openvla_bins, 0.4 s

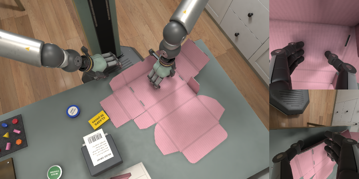R -102 -89 875, 49 3 87, 66 -66 -35, 55, tips 0 -37 145, 23 36 147, 0 35 147, -23 35 146. L 124 -50 921, 0 42 91, 82 -52 24, 54, tips 0 38 144, 23 -34 146, 0 -34 146, -23 -34 146. Base. Camera 835, 0 -42 -91

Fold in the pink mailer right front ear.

132 133 127 128 128 128 112 128 128 128 128 128 128 128 128 128 128 128 128 128 128 127 128 128 128 113 128 127 128 128 127 129 128 127 129 128 128 128 128 128 128
